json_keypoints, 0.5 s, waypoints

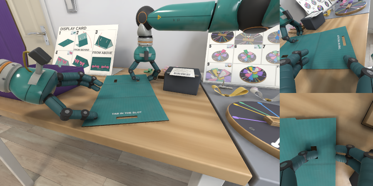R 605 -248 13, 8 -2 -100, -30 -95 -1, 36, tips 0 -27 130, 12 26 131, -12 26 131. L 462 -28 35, -3 -88 -48, -91 22 -36, 86, tips 0 51 146, 12 -52 147, -12 -52 147. Base. Head -24 25. Camera 180 -38 171, 83 -37 -43, -41 -91 0
{"right": {"points": [595.5, -245.6, 133.0, 613.6, -221.2, 13.6, 596.8, -274.6, 13.3], "thumb": [0.0, -27.1, 130.2], "index": [11.5, 26.1, 130.9], "middle": [-11.5, 26.0, 130.9]}, "left": {"points": [465.6, 77.1, 92.4, 414.1, -16.3, 16.0, 510.2, -40.1, 53.8], "thumb": [0.0, 51.4, 145.7], "index": [11.5, -51.7, 146.9], "middle": [-11.5, -51.7, 146.9]}, "base": [0.0, 0.0, 0.000], "head": [-0.421, 0.440]}

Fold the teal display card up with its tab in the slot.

{"right": {"points": [545.2, -229.7, 170.1, 599.5, -224.7, 61.2, 587.0, -264.3, 61.1], "thumb": [0.0, -10.2, 121.1], "index": [11.5, 12.1, 125.7], "middle": [-11.5, 11.9, 124.8]}, "left": {"points": [464.6, 76.3, 83.2, 413.0, -16.1, 3.5, 513.4, -41.1, 46.1], "thumb": [0.0, 57.5, 145.9], "index": [11.5, -51.6, 146.9], "middle": [-11.5, -51.6, 146.9]}, "base": [-0.1, 0.1, 0.000]}
